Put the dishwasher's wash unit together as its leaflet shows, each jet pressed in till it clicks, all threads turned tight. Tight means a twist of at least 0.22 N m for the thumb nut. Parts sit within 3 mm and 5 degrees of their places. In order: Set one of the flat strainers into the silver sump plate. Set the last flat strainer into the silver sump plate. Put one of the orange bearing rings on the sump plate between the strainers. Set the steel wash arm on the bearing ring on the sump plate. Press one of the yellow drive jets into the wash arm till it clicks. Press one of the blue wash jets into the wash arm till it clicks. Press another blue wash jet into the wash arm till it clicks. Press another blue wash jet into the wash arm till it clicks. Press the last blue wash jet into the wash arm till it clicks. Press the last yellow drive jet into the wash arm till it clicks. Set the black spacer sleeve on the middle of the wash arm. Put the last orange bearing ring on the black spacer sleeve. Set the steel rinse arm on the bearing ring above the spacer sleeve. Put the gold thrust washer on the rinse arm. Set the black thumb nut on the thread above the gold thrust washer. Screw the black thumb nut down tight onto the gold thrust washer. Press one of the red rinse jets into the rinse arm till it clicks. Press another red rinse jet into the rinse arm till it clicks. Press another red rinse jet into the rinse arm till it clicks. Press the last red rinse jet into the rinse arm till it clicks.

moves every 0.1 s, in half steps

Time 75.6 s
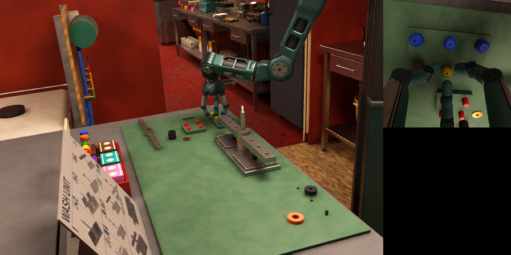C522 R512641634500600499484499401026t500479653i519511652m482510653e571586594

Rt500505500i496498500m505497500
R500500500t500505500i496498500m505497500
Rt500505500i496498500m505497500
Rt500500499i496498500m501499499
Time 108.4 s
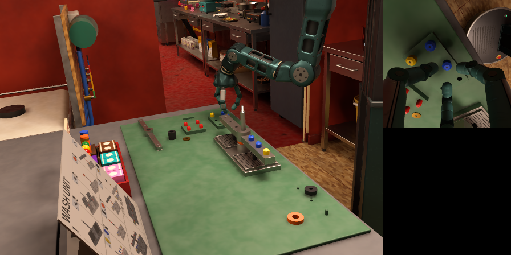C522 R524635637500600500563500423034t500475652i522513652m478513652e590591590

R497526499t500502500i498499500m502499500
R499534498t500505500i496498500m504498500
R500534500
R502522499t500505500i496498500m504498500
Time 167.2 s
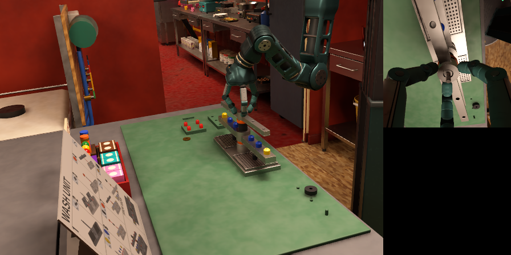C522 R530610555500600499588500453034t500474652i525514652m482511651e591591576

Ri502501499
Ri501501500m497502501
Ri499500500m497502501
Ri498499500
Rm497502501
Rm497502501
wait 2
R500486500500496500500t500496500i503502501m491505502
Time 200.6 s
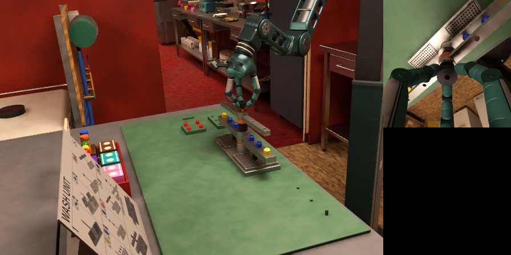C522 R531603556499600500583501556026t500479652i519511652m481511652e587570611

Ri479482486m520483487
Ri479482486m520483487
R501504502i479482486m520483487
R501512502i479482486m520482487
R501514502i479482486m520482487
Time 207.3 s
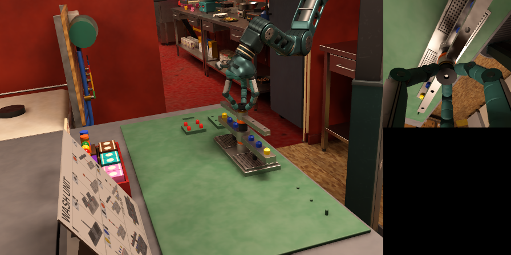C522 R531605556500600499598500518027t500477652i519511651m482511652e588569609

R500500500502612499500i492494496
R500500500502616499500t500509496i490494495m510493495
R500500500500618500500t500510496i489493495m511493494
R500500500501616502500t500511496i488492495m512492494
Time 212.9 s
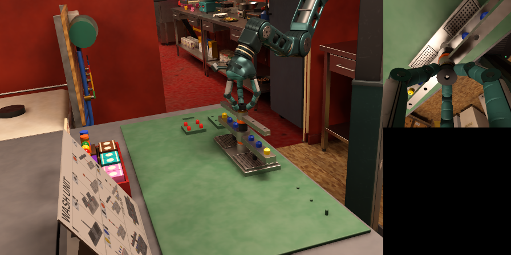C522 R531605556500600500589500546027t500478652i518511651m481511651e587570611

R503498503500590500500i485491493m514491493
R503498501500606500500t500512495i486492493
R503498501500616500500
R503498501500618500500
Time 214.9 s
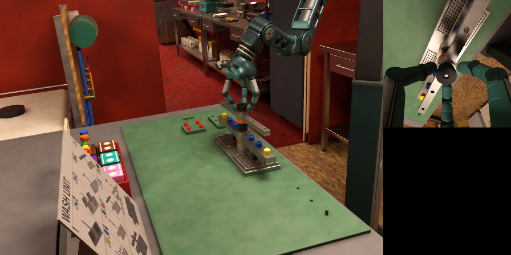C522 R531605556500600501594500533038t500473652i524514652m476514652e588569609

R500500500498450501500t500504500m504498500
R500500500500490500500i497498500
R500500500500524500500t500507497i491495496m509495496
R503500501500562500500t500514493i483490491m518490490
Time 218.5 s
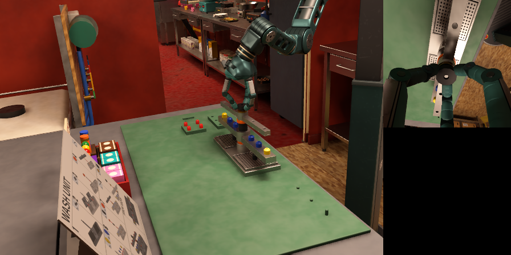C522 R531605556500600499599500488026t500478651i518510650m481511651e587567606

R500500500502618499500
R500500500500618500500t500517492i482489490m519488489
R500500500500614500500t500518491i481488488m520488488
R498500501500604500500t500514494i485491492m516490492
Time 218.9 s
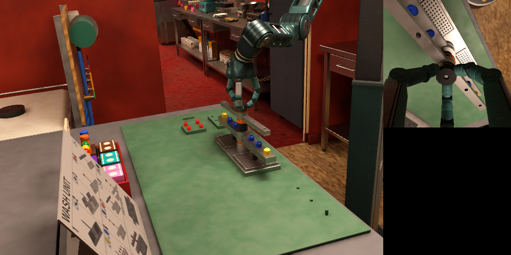C522 R531605556500600500559500420026t500478651i518510650m481511651e582553596

R499498503500578500500t500505498i495497498m506497498
R499498503500550500500t500499500i501500500m499500500
R499500503500510500500t500499500
R499500503500476500500t500498500i501501500m499501500
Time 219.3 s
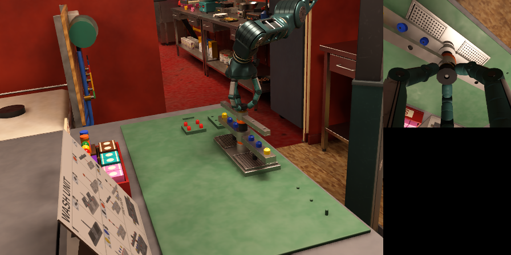C522 R531605556500600500537500407030t500476652i520511651m479512651e577542592

R501502502500438500500t500498500i501501500m498501500
R501500502500410500500t500495500i504502500m496503500
R501502502500392500500t500495500i506503500m495503500
R500500500500386500500t500496501i505503501m496502501
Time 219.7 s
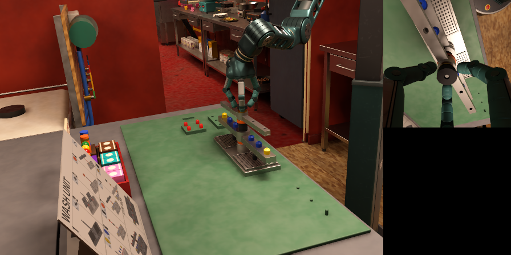C522 R531605556500600500585500447041t500471652i524514651m475514651e584557598

R501502502500382500500t500497501
R501500502500382500500t500501501i499500501m501500501
R499500503501388502500t500505500i497498500m504498500
R498498501499398503500i496498500
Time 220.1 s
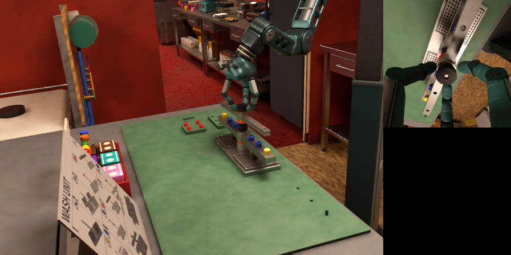C522 R531605556500600500597500525038t500473653i524514652m476514652e588568608

R499500503498422501500t500506500i496498500m504498500
R500500500500450500500i496498500m504498500
R500500500500490500500t500504498i495497498m505497498
R500500500500524500500t500512494i486492493m514492493
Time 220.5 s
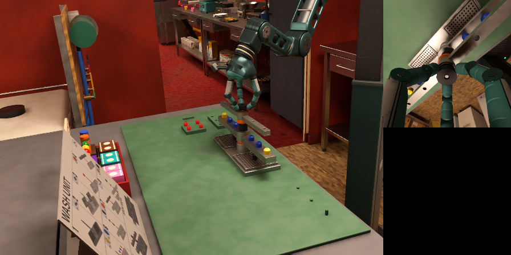C522 R531605556500600500587500549029t500477652i520512652m480512652e587571612

R503500501500562500500t500510496i489494495m512493495
R502500499500588500500t500512495i486492493m515491492
R502498499500606500500t500517492i481489489m521488488
R502498499500614500500i481489490m520488489
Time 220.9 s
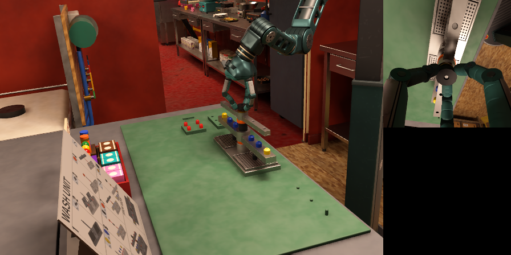C522 R531606556500600500599500488027t500478651i518511651m481511651e588567606

R500498500500618500500t500516493i482490491m519489490
R500498500500618500500t500515493i483490491
R500498500502614499500m518489490
R500498500502604499500t500511495i487493494m514492493
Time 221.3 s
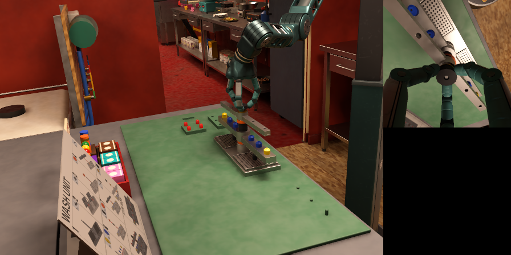C522 R531606556500600500560500420027t500478651i518511651m481511651e582553596

R498498501500578500500t500504499i496497498m505497498
R498498501500550500500t500499500i501500500m499500500
R501498502500512500500t500499500m499501500
R501500502500476500500t500498500i501501500m499501500
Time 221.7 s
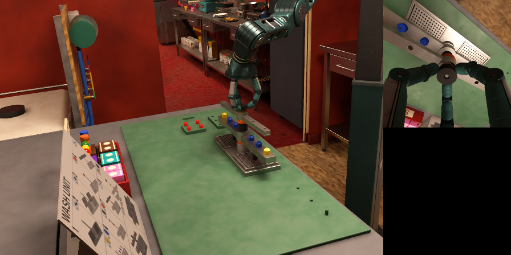C522 R531605556500600500537500407031t500477652i521512651m479512652e577540592

R501502502500438500500t500498500i501501500m498501500
R500502500500410500500t500494500i505503500m495503500
R501500502500392500500t500494500i505503500
R501500502500386500500
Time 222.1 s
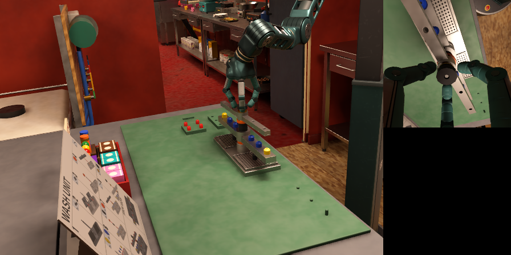C522 R531605556500600500585500448041t500470652i525514652m475515652e584557598

R501500502500384500500i503502501m498501501
R501500502500384500500t500502501i499499501m501499501
R499500503500388500500t500504501i497498501m503498501
R499500503498396501500t500505500i496498500m504497500
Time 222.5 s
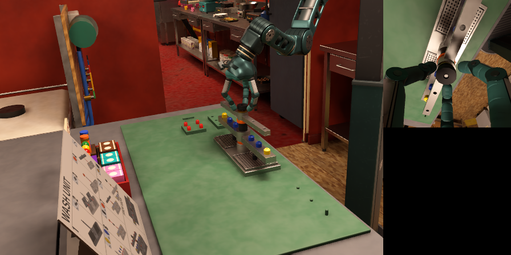C522 R531605556500600500597499526039t500472653i524514653m476514653e588568608

R498500501499422503500t500506500i496497500m505497500
R500500500499450503500t500504498i495497498m505497498
R500500500500474500500t500513494i483490492m517490492
Rt500522489i474485484m526485484
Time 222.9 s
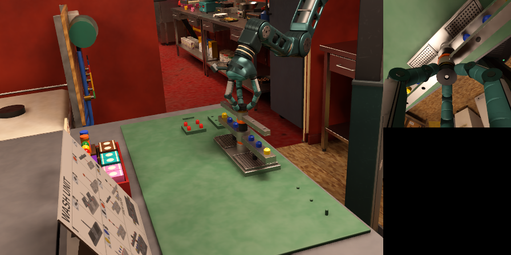C522 R531606556499600500583500555027t500477651i518511651m481511651e587571612

Rt500519491i479488488m522487487
Rt500519491i479488487m523486486
Rt500518492i480488489m523487487
Rt500517492i481489489m522487487
Rt500516493i481489490m521488488
R502498499i482490490m520488489
Rt500515494i483490491m519489490
hold
Rt500514494i484491492m518489491
Rt500513494i485492492m517490491
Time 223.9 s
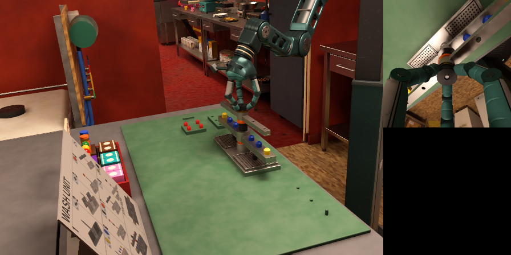C522 R531606556500600500584500555026t500478652i518511651m481511652e587571612

R502498499500508500500t500508497i491495496m511493495
R502498499500522500500t500509496i490495495m511493494
R502498499500548500500m512493494
R504500498500576500500i489494495m512492494
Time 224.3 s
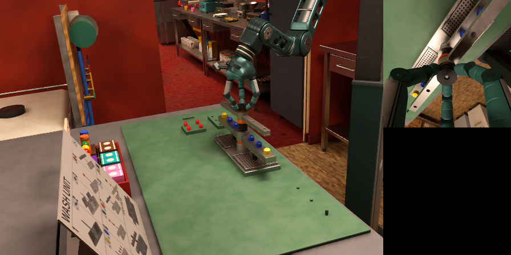C522 R531605556500600500594500534027t500478652i519511651m481511652e588570611

R504500498500598500500t500510496m513492494
R504500498500612500500
R502500499502616499500
R501500497502618499500
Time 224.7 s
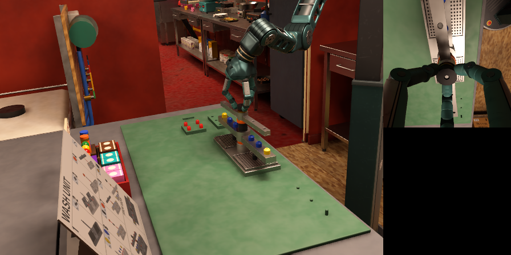C522 R531606556500600500591500458027t500478652i519511651m481511652e586563602

R501500497500616500500
R501498497500612500500
R501498497500592500500t500505498i494497498m506496497
R502498499502566499500t500501500i499500500m501500500
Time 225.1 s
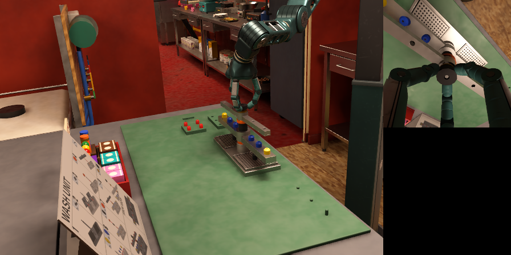C522 R531606556499600500542500409028t500477652i519511651m481511652e579546593

Rt500499500i501500500m499500500
R500500500499496498500t500499500i501501500m499501500
R500500500499458498500t500498499i502501499m498501499
R500500500500424500500t500498500i502501500m498501500
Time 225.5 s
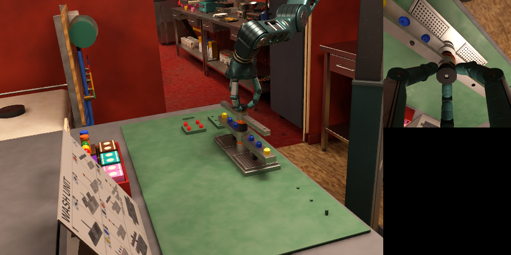C522 R531605556500600500552500414033t500474652i521512651m479512652e579545593

R503500501500400500500t500494499i506503500m494503500
R503502501500388500500t500494500i505503501
R501500502500384500500t500496500i504503501
R499500503501384502500
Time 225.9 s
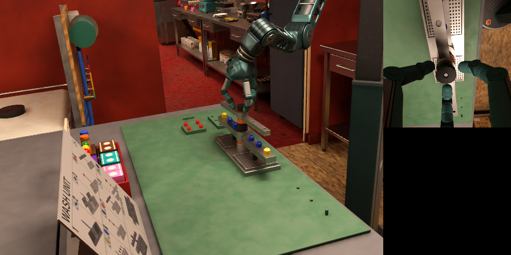C522 R531605556500600500597500477044t500469652i526515652m474515652e586562601

R499500503501386502500t500504501i497498501m503498501
R499500503500390500500i496498500
R499500503500408500500t500505500i496497500m504498500
R499500503500436500500t500506500i496498500m505497500
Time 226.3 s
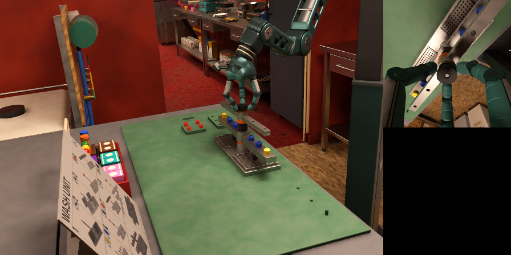C522 R531605556500600500589500545036t500473653i522513653m477513653e588570610

Rt500508497i490494496m510494496
R500500500500506500500t500502500i498499500m502499500
R502500499500544500500t500506498i494496497m506496497
R502500499500576500500t500510496i489494495m511494495
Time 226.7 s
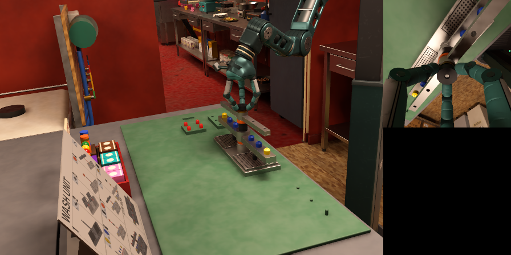C522 R531605556500600500594500534029t500476652i519511652m481511652e588570610

R503500501500600500500t500513495i485491493m514492493
R503500501500612500500t500511495i487492494m512493494
R502500499500616500500i488493494
R502500499500618500500t500510496m511493495
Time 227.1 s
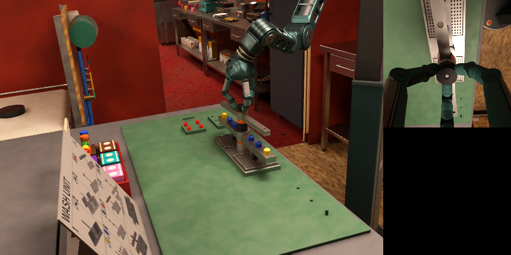C522 R531606556500600499591500458027t500477652i519511652m482511651e586563602

R502500499502616499500
R502500499502612499500
R503500501502594499500t500505498i494496497m506496497
R503498501502566499500t500501500i500500501m501500500
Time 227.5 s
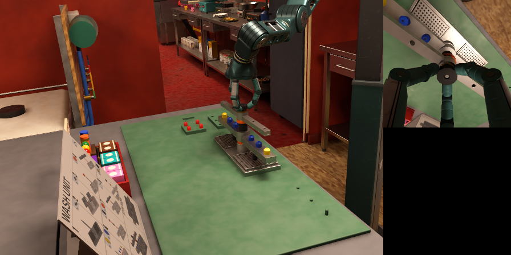C522 R531606556500600500541500409028t500477652i519511652m481511652e579546593

Rt500499500i501500500m499500500
R503500501500494500500t500499500i501501500m499501500
R503500501500458500500t500498499i502501499m498501499
R502500499500426500500t500497500i502501500m498501500
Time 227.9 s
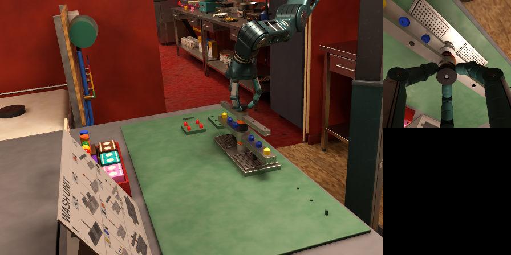C522 R531606556500600500551500414033t500474652i521512652m479512652e579545593

R502500499500404500500t500494500i506503500m494503500
R501500502500392500500
R499500503500386500500
R499500503500384500500
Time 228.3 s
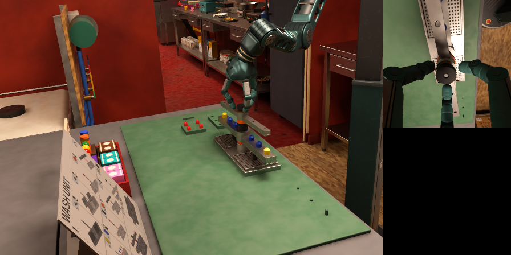C522 R531606556500600500597500474044t500469652i526515652m474515652e586561601

R499500503500384500500t500504501i497498501m503498501
R499498503498390501500i497498501
R499498503499406503500t500505500i497498500m504498500
R499500503501432502500t500505500i496497500m505497500
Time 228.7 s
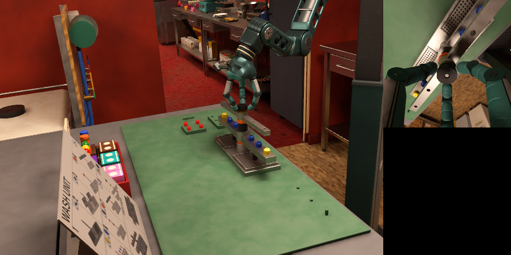C522 R531605556499600500590501545036t500474653i523513652m477513653e588570610

R500500500500460500500t500508497i491495496m509495496
Rt500502500i499499500m501499500
R500500500500496500500t500504498i496498498m505497498
Rt500508497i491495496m510494496
R500500500500500500500t500513494i484491492m516491492
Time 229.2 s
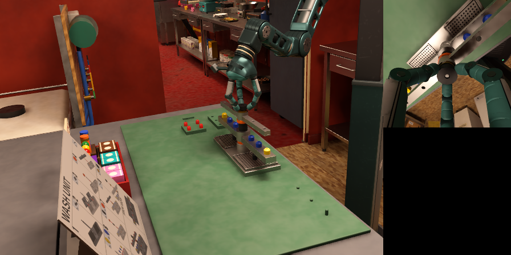C522 R531606556500600500584500555028t500478652i520511651m481511652e587571612

R500500500500508500500t500513495
R500500500500522500500t500512495i486492493m514492493
R501500502500544500500
R501500502500572500500t500511496i487492494m513492494
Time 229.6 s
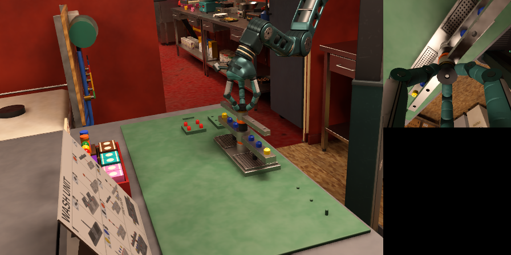C522 R531606556500600500593500536027t500478652i519511651m481511652e588570610

R501500502500596500500t500510496m513493494
R501500502500610500500
R501500502500616500500t500511495
R500500500500618500500t500510496i488493495
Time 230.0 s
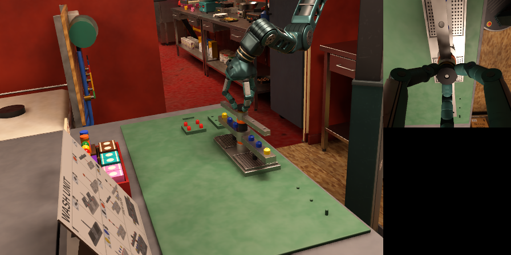C522 R531606556500600500591500460027t500478652i519511651m481511652e586563602

R500500500500616500500
R503500501500610500500i489494495m512493494
R501500502500594500500t500505498i494496497m506496497
R501500502502568499500t500501500i499500500m501500500
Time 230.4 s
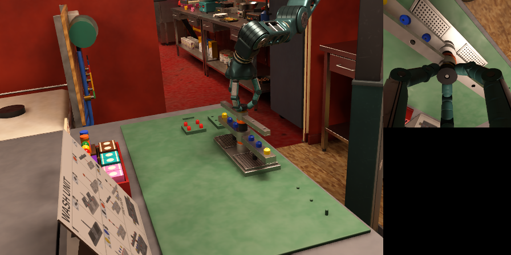C522 R531606556499600500542500409028t500478652i519511651m481511652e579546593

R503500501500534500500t500499500i501500500m499500500
R503500501499498498500t500498500i501501500m499501500
R503502501499462498500t500498500i501501500m499501500
R501502502500428500500t500498500i502501500m498501500
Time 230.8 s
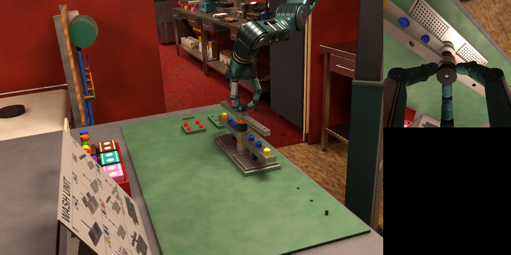C522 R531606556500600500550500413032t500475652i521512652m479512652e578544593

R501502502500406500500t500494500i505503500m495503500
R501500502500392500500i505503500m495503500
R500498500500386500500t500496500
R501500502501384502500m498501500
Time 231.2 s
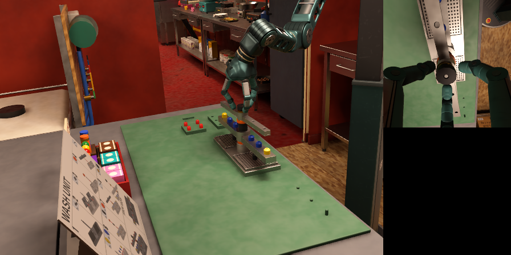C522 R531606556501600500596499472044t500469652i526515652m474515652e586561601

R499500503501386502500t500505500i497498500m504498500
R499500503500390500500t500505500m504498500
R498500501498402501500t500505500m504498500
R498500501498430501500t500504500i497498500m504498500
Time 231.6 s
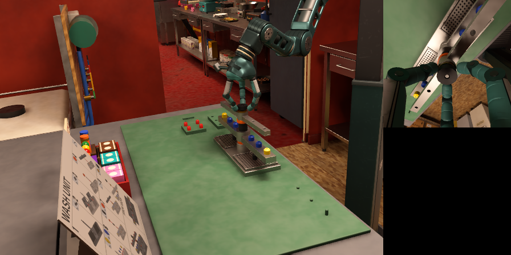C522 R531606556500600500590500544035t500475652i523513652m478513652e588570610

R500500500500462500500
R500500500500500500500t500505498i494497498m506496497
R501500502500536500500t500513494i484491492m517490491
R503500501500570500500t500515493i482490491m518489490
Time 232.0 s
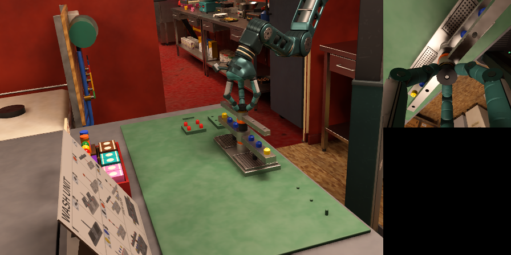C522 R531606556500600500593500537027t500478651i519511651m481511651e588570611

R502500499500596500500t500515493i482490491m519489490
R500498500500612500500t500516492i482489490m519489489
R500498500500616500500t500517492i481489489m520488488
R500498500500618500500i481489490m520488489
